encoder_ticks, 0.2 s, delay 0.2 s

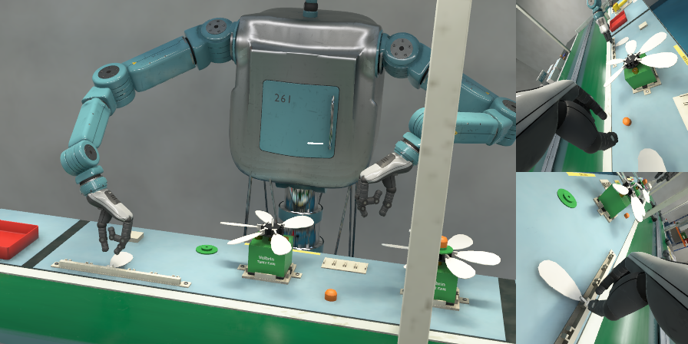R joints 58 55 -76 67 114 -54 -100, 490 -361 61, 19 -9 -98, 2 100 -9, 5, tips 15 32 124, 16 61 125, 6 44 74. L joints 35 63 -38 119 80 -62 -21, 407 232 203, 1 0 -100, -47 88 0, 16, tips 15 -25 124, 16 -68 125, 7 -44 74. Torso joints 350. Base. Camera 2046 339 810, -93 -21 -31, -24 97 5
2709,2673,1178,2805,3342,1431,908,5,15,32,124,16,61,125,6,44,74,2445,2765,1620,3406,2954,1345,1805,16,15,-25,124,16,-68,125,7,-44,74,350,0,0,2048

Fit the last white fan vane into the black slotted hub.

2692,2653,1183,2773,3345,1440,886,3,15,36,124,16,59,125,6,44,74,2446,2764,1620,3406,2954,1345,1804,15,15,-25,124,15,-68,125,7,-44,74,350,0,0,2048
